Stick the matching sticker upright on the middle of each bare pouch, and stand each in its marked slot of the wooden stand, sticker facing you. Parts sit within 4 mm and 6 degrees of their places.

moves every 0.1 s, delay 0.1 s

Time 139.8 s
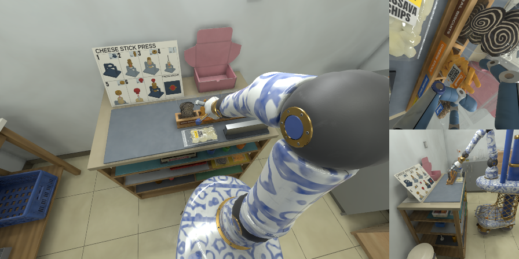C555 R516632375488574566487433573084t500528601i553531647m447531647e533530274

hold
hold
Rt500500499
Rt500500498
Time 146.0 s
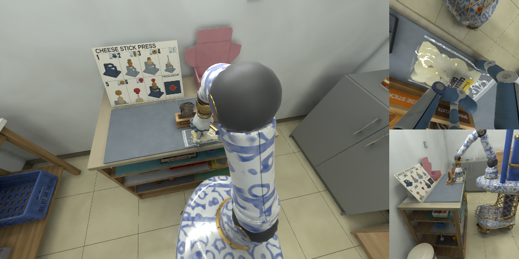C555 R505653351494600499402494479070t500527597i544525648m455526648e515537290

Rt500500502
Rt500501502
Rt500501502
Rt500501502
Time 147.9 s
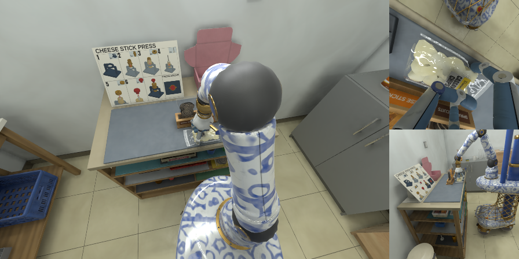C555 R505653351494600499402494479063t500529602i539522647m461522647e515537290

R500489500
R500477500
R501464500501501500500
R500455500502503500500
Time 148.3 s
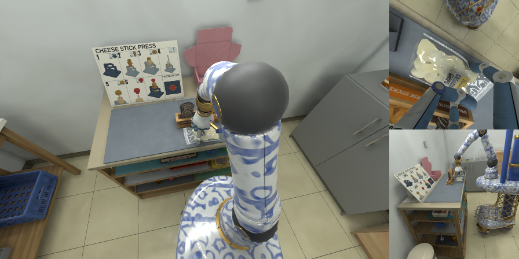C555 R505647351494600499402494479063t500529602i539522647m461522647e518534285

R500449499507509502500
R502446498513516504500
R508448499518522506500
R516453503519526508500
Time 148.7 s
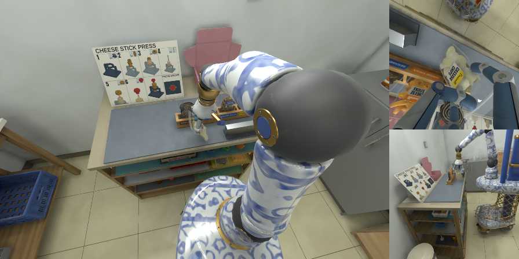C555 R506625351492599514400492495063t500529602i539522647m461522647e535529268

R530467510515529508500
R544481515510531507500
R551492518505533506500
R553496519502534506500
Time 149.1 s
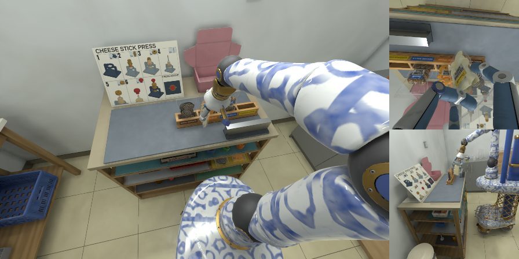C555 R520613356493593536408480533063t500529602i539522647m461522647e546529258

R553498520501534507500
R553500520501533509500
R552502520505530512500
R550504520509527515500
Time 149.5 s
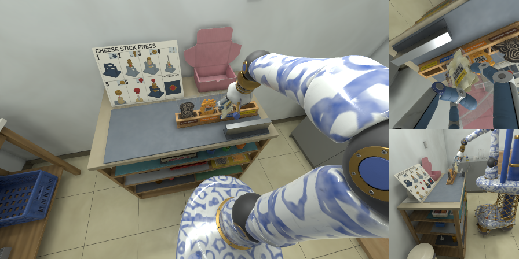C555 R542612365499592540437469571063t500529602i539522647m462522647e543529262

R545506520512522518500
R540507521514518519500i499500500
R535509524514514517500
R530510528513512514500
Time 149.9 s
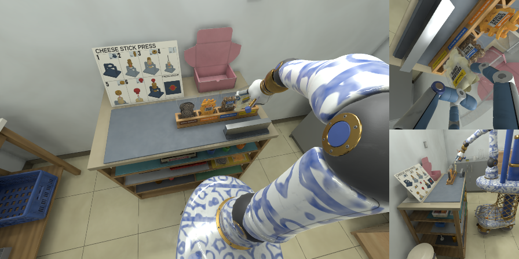C555 R560614374491583556471444578063t500529602i538522647m461522647e539529271

R521511529510508510500e480509546
R510510523506504505500e486509537
R502506515e492507522
R500503507
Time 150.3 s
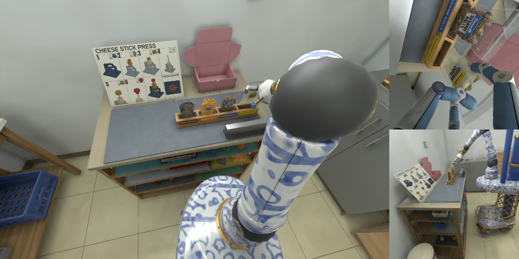C555 R568619384487575565487434574063t500529602i539522647m462522647e533533286

hold
hold
hold
hold
